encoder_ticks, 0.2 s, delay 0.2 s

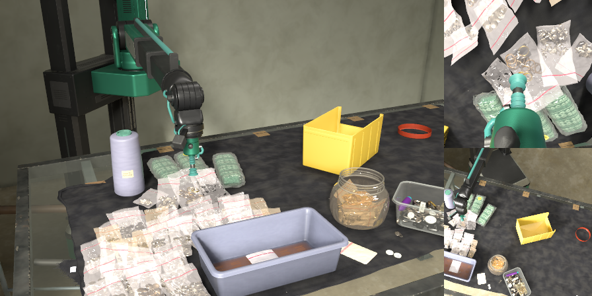R joints 49 88 173 206 0 -80 -165, 631 -668 77, 10 -11 -99, -90 -44 -4, 40. Torso joints 542. Camera 1104 -1575 558, -37 85 -37, 92 39 -2
2606,3047,173,206,2051,1143,169,40,542

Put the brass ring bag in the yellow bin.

2608,3013,192,225,2045,1083,170,40,542
